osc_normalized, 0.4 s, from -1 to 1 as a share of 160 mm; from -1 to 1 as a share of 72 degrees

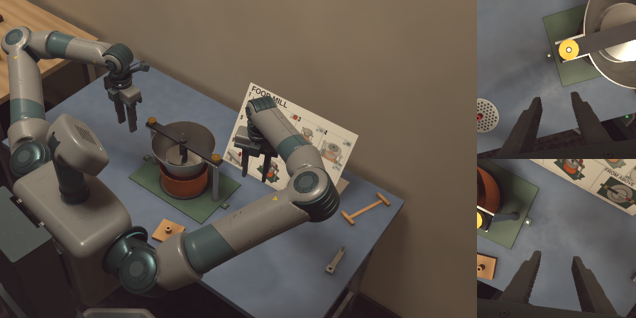R 556 -140 232, 0 1 -100, 45 -89 -1, 50. L 421 300 227, 0 0 -100, 0 -100 0, 47. Base. Camera -331 -862 1498, 51 46 -73, 70 -72 4

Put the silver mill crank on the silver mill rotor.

[0.054, -0.486, -0.208, 0.000, -0.005, 0.564, 0.22, 0.000, -0.001, 0.002, 0.000, 0.000, 0.000, 0.26, 0.000, 0.000, 0.000]
